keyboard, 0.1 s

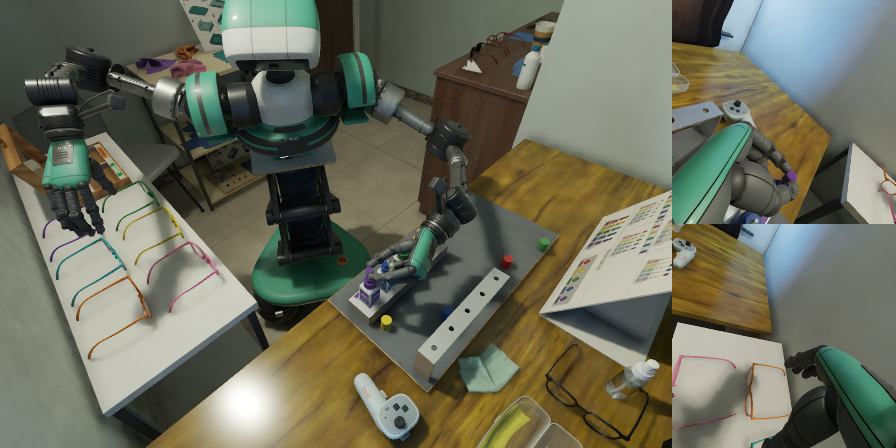R -485 429 502, 0 100 0, 21 0 -98, 96, tips 15 -12 123, 21 106 124, 4 106 125, -13 107 122, -28 104 102. L 47 552 421, -93 37 0, -5 -11 99, 3, tips 16 -34 124, 15 -60 126, 7 -45 64, -10 -43 57, -22 -42 52. Base. Camera 706, -4 70 71, 100 5 0

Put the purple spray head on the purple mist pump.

L> x3 ring 0 1 2
